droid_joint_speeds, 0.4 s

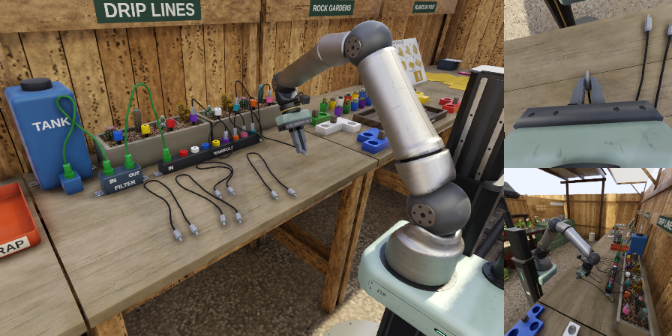R joints 97 35 -5 87 0 89 -5, -53 -450 55, 6 51 -86, 99 -12 0, 12. Torso joints 383. Camera 695 148 495, -58 -66 -48, -75 66 2

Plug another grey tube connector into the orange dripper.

[0.02, -0.24, -0.03, -0.19, 0.07, -0.49, -0.04, 1.00, 0.000]
